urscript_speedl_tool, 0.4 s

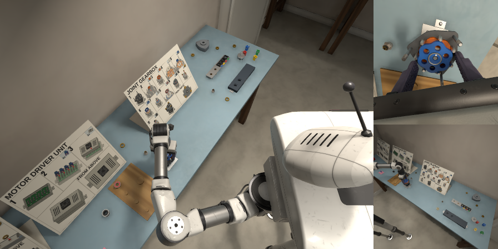R -110 1029 468, 0 100 0, 99 0 -14, 71. Base. Camera 1968, -1 85 53, 100 1 0

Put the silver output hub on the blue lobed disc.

speedl(in_tool([0.003, 0.000, -0.103, 0.00, 0.00, 0.00]), a=5)
rq_move(91)
set_base([0.000, 0.000, 0.000])
